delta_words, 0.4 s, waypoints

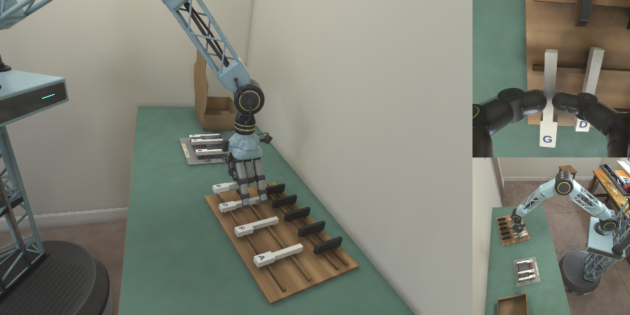R 55 488 750, 1 100 0, 45 0 -89, 5, tips 0 -17 158, 30 105 172, 0 11 161, -30 106 171. Base. Camera 555, 5 47 88, 100 -10 0

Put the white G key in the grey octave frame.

R up 8 away 3 tipaway 0 close 5t500508496i500504497m500488493r500496502 B500500500
